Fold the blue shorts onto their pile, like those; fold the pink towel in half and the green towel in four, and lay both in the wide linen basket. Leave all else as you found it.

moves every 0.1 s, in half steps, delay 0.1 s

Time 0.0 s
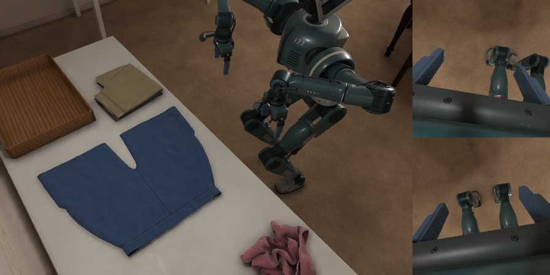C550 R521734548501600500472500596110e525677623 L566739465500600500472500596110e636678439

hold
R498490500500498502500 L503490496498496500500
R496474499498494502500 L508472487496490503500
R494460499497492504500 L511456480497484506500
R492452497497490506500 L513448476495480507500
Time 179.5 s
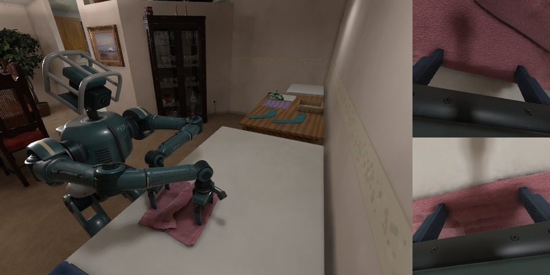C526 R494661392502600499461500408109e423593368 L442660415501600500470500405110e481596478

R512504493499500496500 L495506503
R514504494497500495500 L495506503
R515504492497502495500 L495504503499502502500
R517504492497500495500 L495506503
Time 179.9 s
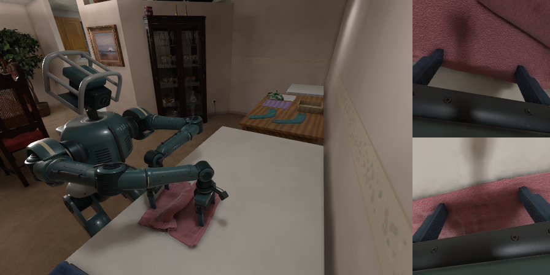C526 R497661391505600498461500408109e424593369 L442660415501600500470500405110e481596478

R517504492498500493500 L495506503502502501500
R517504492496500493500 L493506504502502501500
R517502490496500493500
R519502491496500493500 L495504505499502502500
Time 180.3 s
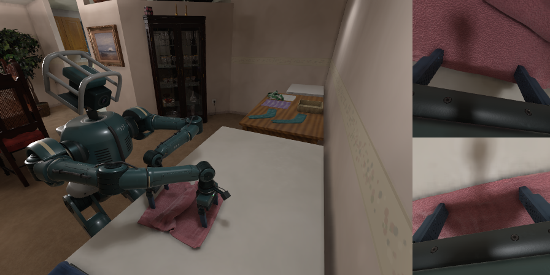C526 R500661390509599496460500408109e424594370 L441660415501600500469500405110e481596478

R522504489496500491500 L493504504
R521502491496500491500 L493506504
R522502489496500491500 L493506502500502500500
R522502489496502491500 L493504504500504500500
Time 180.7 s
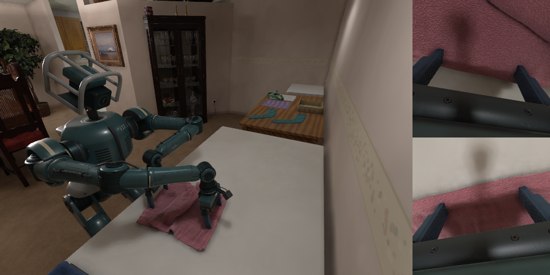C526 R503660388515599494461500408109e424594371 L440660416500600500468500405110e481596478

R522502489496502491500 L493504504
R522502489494500490500 L495506505
R522502489494500490500 L493506504501502502500
R522502489494500490500
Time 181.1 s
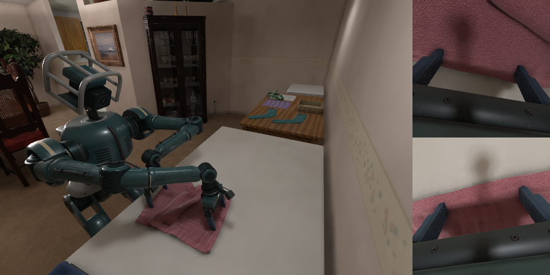C526 R508660386522597490460500408109e425594372 L439660416501600499466500406110e481596478

R524502490495500488500 L493504504
R523502492495500488500 L493504504500504500500
R522502489496500491500 L493506504
R522502489496500491500 L493506504
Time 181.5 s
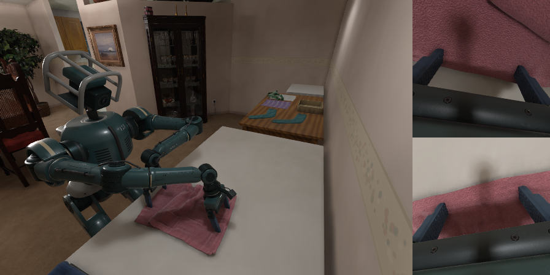C526 R513660384529595487460500408109e425595373 L438660417501600500465500406110e481596477

R522502489495500488500 L493504504
R521502491495500488500 L493504504501502502500
R522502489494500490500 L493506502
R521502491494500490500 L493506502500502500500
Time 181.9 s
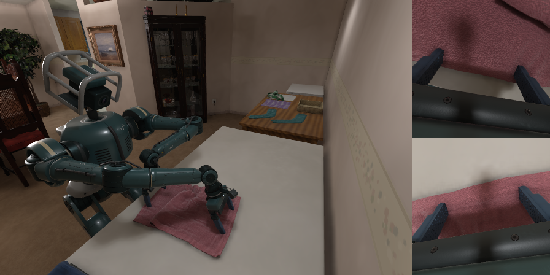C526 R517660382536592485461500408109e425596374 L437660417500600500464500407110e481596477

R519502491496500491500 L493504504500504500500
R519502491496500491500 L493504504
R519502491496502491500 L495506505
R519500493494502490500 L495506505
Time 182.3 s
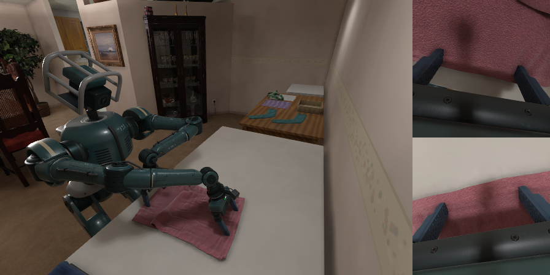C526 R521660381542589482461500408109e426597375 L435660417501600500463500407110e481596477

R517502492496500491500 L495504505
R517502492496500491500 L495504505501502502500
R515502492496500491500 L495506503
R514502494496500493500 L495506503500502500500
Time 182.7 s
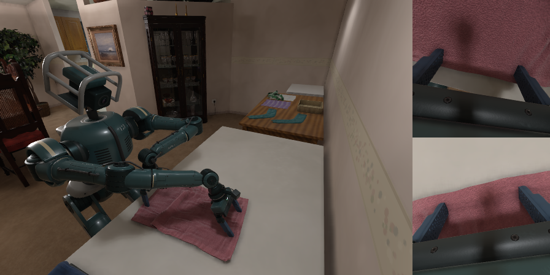C526 R525660379548585479460500408109e426598376 L434660418500600500462500408110e481596477

R512502493498500493500 L495504503
R512502495498500493500 L495504503
R512502495497500495500
R511502497497500495500 L497506503
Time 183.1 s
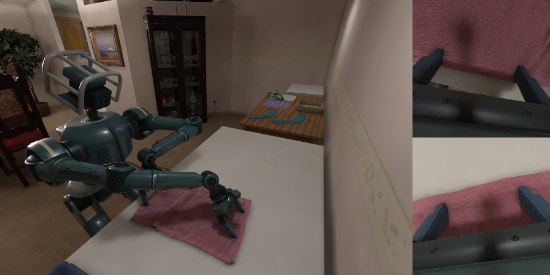C526 R527660378553582477460500408109e426599377 L434660418501600500461500408110e480596476

R509502496497500495500 L497506503501502502500
R507502496 L495504503
R505502497499500498500 Le500496500
hold
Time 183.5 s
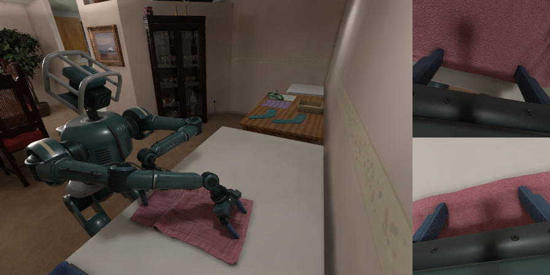C526 R529660377555580476460500408109e426600378 L433660418500600500461500408110e480596476

hold
R502504499
L497504503500502500500
R503504497501500498500 L495506505
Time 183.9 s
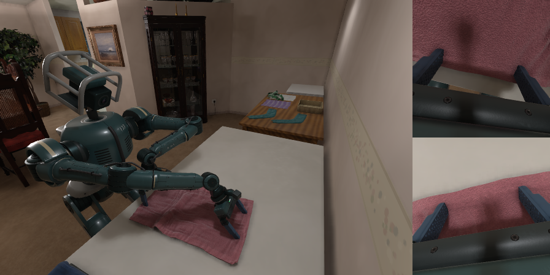C526 R529660377555580476461500408109e426600378 L433660418500600500461500408110e480595476

R505504497499500498500 L493506504500502500500
R507504496499502498500 L490504506
R507504498499502498500 L488504505
R507504498497500495500 L488504505499504502500
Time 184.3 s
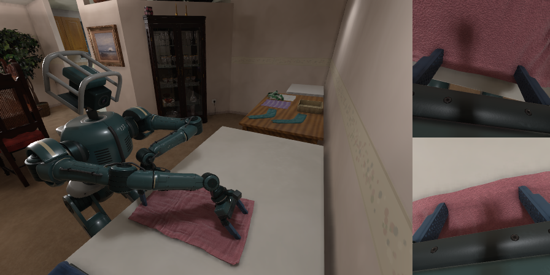C526 R530660376557578475460500408109e426601379 L432660419501600500460500408110e480595475

R507504498 L488504505
R507504496499500498500 L490506506
R505504497499500498500 L491506504502502501500
R503504497499500498500 L491504504
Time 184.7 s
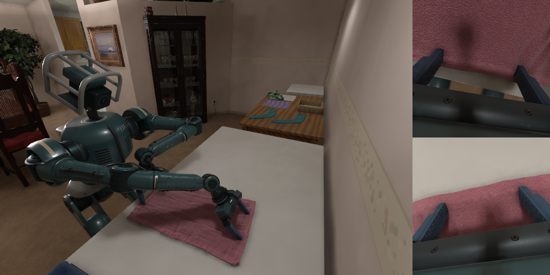C526 R532660376559576474460500408109e426601380 L430660420501600499459500409110e480595475

R503504497 L491504504
L493504504499502502500
hold
L497504503501502502500
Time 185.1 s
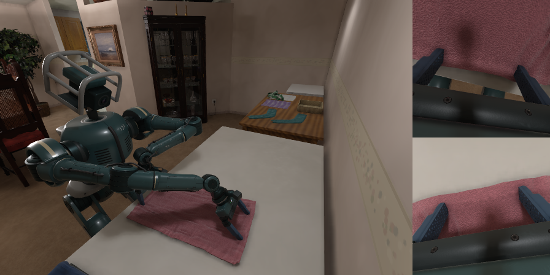C526 R532660376560576474460500408109e426601380 L429660420501600499458500409110e480595474

hold
hold
R501486498501502502500 L499490502501504502500
R498470499503504505500 L501476502501506502500
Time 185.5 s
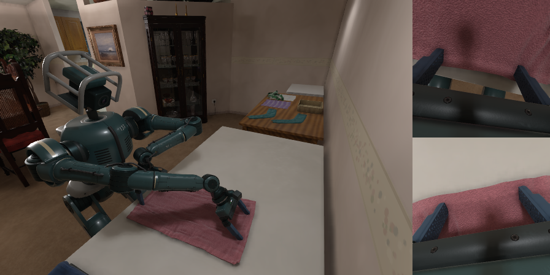C526 R532660376560576474460500408109e426601380 L429660420501600500458500409110e480595474

R496458501502504507500 L506464502500506500500
R493456502502504507460 L508462502500508500460
R489458503504508507460 L512462503500512500460
R487462503506512508460 L518466503500514500460
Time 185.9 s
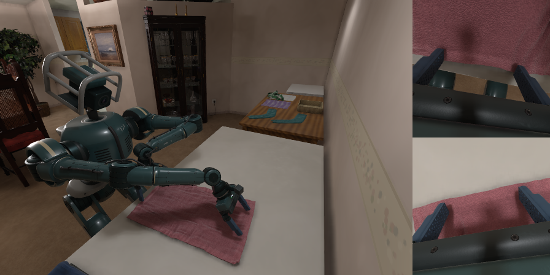C526 R531652376556579474458500409108e427597380 L430653420500600500453500412109e480592476

R479464502507516510461 L523466507500518500461
R473464499506518510500 L529466508500522500500
R465464498506520510500 L534468512500522500500
R459466497507520510500 L540470513500522500500
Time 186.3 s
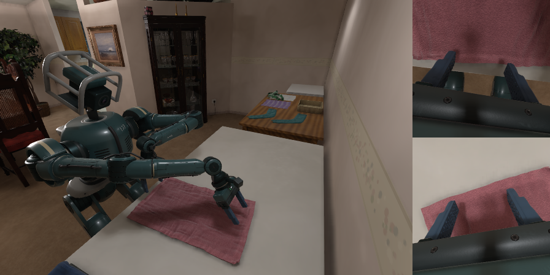C526 R526643376546584471447500415067e426590380 L436645422500600500440500420068e481588483

R454468495507520510500e487454471 L544470514500524500500
R451472497507520510500 L548472515500526500500
R450476494509522511500 L548476515500526500500
R452480495509522511500 L548480515500524500500
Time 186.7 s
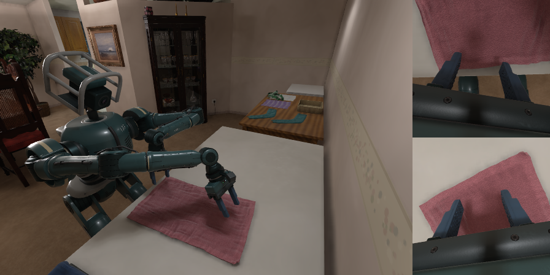C526 R517637376537588470436500423060e424583375 L444639424500600500429500430060e482587490

R454484495509522511500 L546484513500526500500e498490531
R455486496512522510500 L545488511501526498500e499494527
R458488494514524510500 L542490508501526498500e499500518
R458490492514524510500 L540492507500526500500
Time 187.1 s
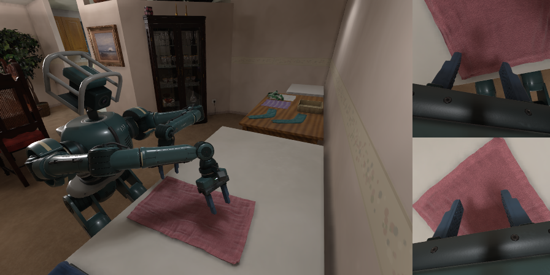C526 R506633374524593472423501436060e421576369 L455635427500600500415500447060e482586498

R460492495514522508500 L540492507500526500500
R460492493512522508500 L540492507500524500500
R462494494512520508500 L536494504500524500500
R464496494512520508500 L534496503500522500500
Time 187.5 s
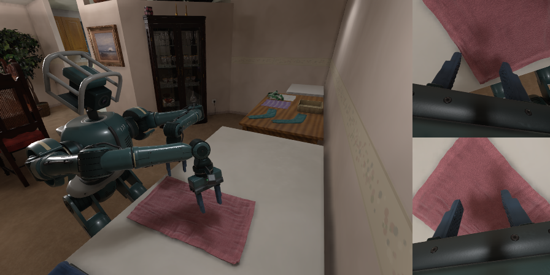C526 R498631373514597478413501450060e418574363 L463634429500600500407499463060e482587502

R465498492510518507500 L534496503501520498500
R469498493509516507500 L532496503501520498500
R471498494509516505500 L529498502500518500500
R474498495509514505500 L524500503500514500500
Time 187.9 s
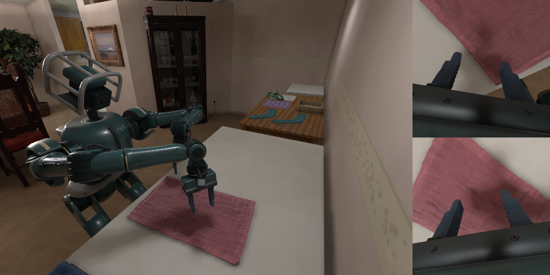C526 R491630372508598483408500460060e415573359 L469633429500600500403500476060e482588503

R485500496 L514502502500508500500
hold
L500500500
hold
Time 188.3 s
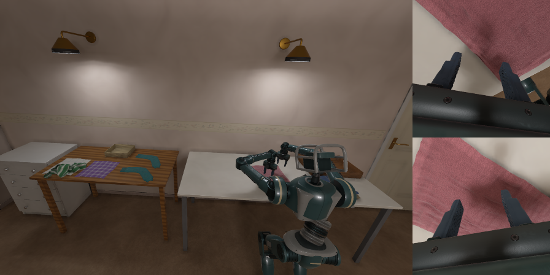C523 R691719602510599510572500430060e737661541 L645722562500600500558500419060e574677538

hold
hold
R504502496499506501500 L500500506500504500500
R505504491499510501500 L498502511500508500500
R509504487497512503500 L497504516500508500500
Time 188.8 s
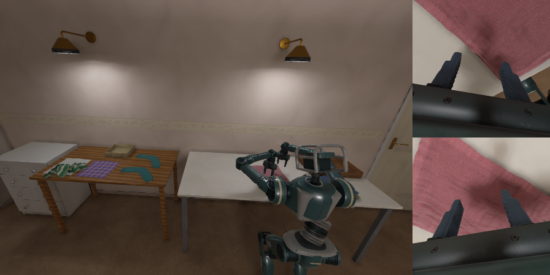C523 R691720601510599509569500428060e738662541 L645722563500600500556500417060e575677538

R510506485497514503500 L497504516500510500500
R512508484499516504500 L497506519500512500500
R510512482499518504500 L495508520501514501500
R513514482498520506500 L496510523501516501500
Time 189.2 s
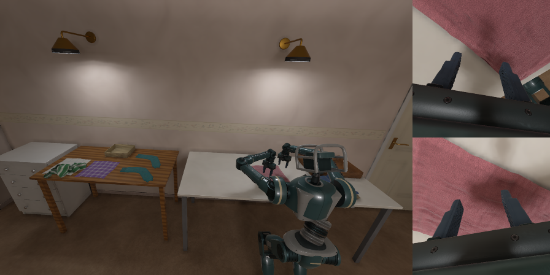C523 R693721597508599507560501420060e742661541 L644723567500600500549500413060e575678539

R512516481496522504500 L496512523500516500500
R513520479496524504500 L496516523500518500500
R513522479496526507500 L496520523500518500500
R512524481496526507500 L497522524500520500500
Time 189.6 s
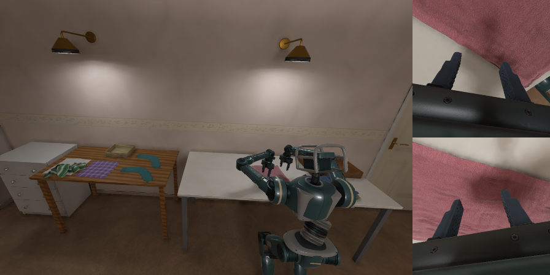C523 R696725594505600504547501412060e746662540 L643726571500600500539500408060e576680539

R510526482498526506500 L498522523500520500500
R509528481496526504500 L497524521500520500500
R510528482496526504500 L498524520500518500500e501506501
R508530485498524506500 L498526520500518500500e501506501
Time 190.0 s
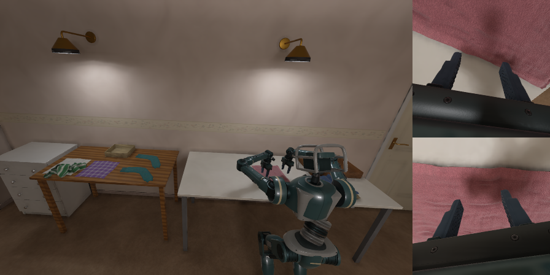C523 R698730590502600501529500404060e752664539 L643731576500600500525500403060e577682540

R508532485500520503500 L498528517500516500500e503510503
R506534487500518500500 L499532516500516500500e506514502
R505534488500518500500e507510498 L499534516503514500500
R506536490500516500500e506508500 L499534513501514501500
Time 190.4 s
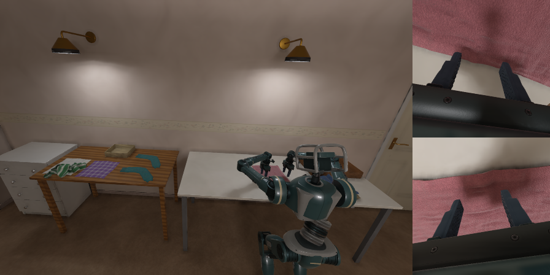C523 R700739586500600500513500401060e755667539 L643738580500600500512500401060e579685541

R504532493500514500500e504506501 L499532510500512500500
R502540494500512500500e499514504 L500536506500510500500
R500536497500508500500 L500534506500506500500
R500534497500504500500 L500530503500504500500
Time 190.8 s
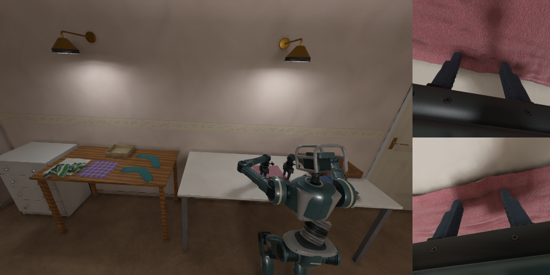C523 R700745585500600500505500400060e756668539 L643744582500600500505500400060e579687541

R500532497 L499528501
R500520500 L500518500
hold
hold
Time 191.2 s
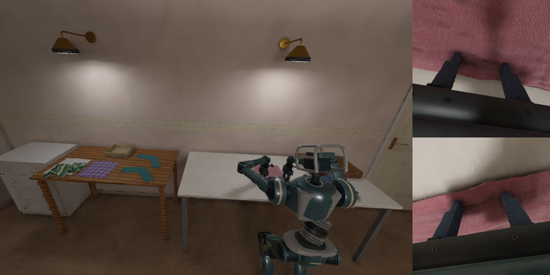C523 R700749585500600500503500400060e755670540 L643748582500600500504500400060e580689541

hold
R500504500500500500494 L500506500500500500493
hold
R500506500
hold
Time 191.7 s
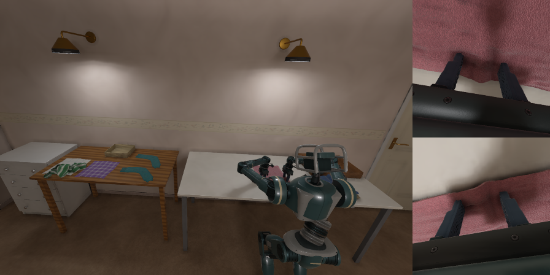C523 R700750585500600500503500400054e755670540 L643748582500600500503500400054e580689541

R500506500500500500494 L500506500500500500495
hold
hold
hold
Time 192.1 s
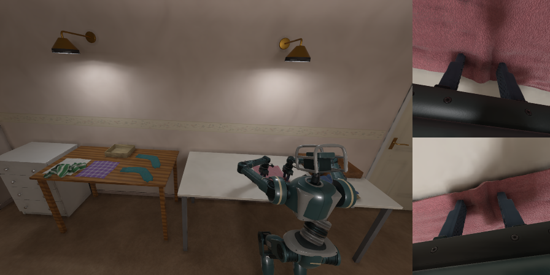C523 R700750585500600500503500400048e755670540 L643748582500600501503501400049e580689541

R500506500500500500494 L499506499497498500494
hold
L500506500500500500500
hold
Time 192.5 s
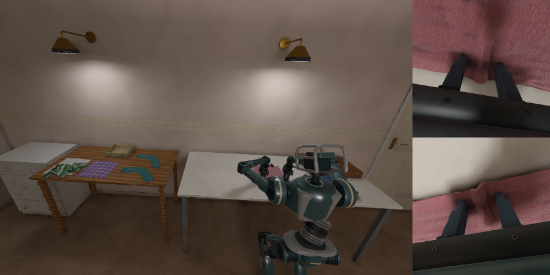C523 R700750585500600500503500400042e755670540 L643748582500600500504500400043e580689541

hold
R500506503500500500494 L500506500499500501494
hold
R500506500
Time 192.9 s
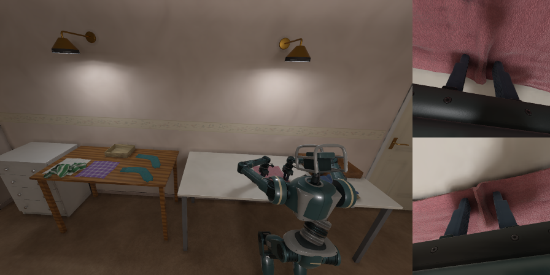C523 R700750585501600500503500400036e755670540 L643748582500600500504500400037e580689542

hold
hold
R500506500499500501494 L499506499499500499494
hold
hold
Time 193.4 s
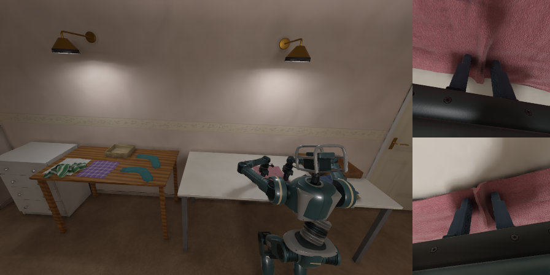C523 R700750585500600500503500400030e755671540 L643748582500600500503500400031e580689541

hold
R501506501500500500495 L500506500500500500494
hold
hold
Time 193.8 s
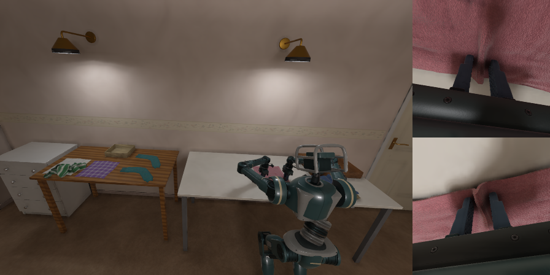C523 R700750585500600500503500400026e755671540 L643748582500600501503500400025e580690541

hold
R501506501500498500494 L499506499499498501494
hold
hold
hold
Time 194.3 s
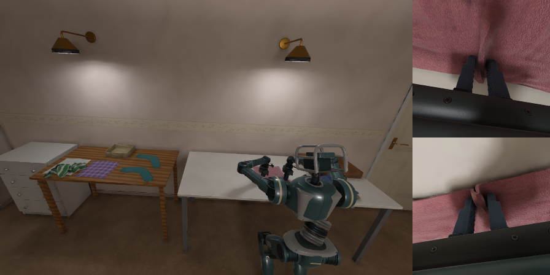C523 R700750585500600500504500400020e755671540 L643748582500600500504500400020e580689541

R500506500500500500490 L499506501500500500490
R500506500500500500490 L499506501500500500490
R500506500499500499494 L499506499500500500495
R501506501499500499495 L499506499497500500495
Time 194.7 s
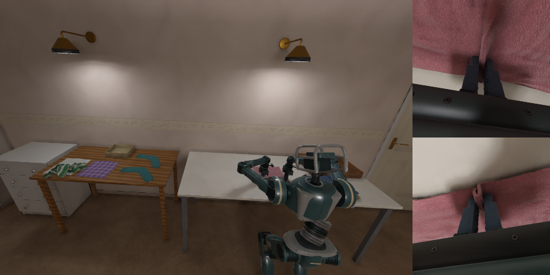C523 R700750585500600500504500400011e756670540 L643748582500600501504501400008e580689541

R501506501500500500495
hold
hold
L500506500500500500490
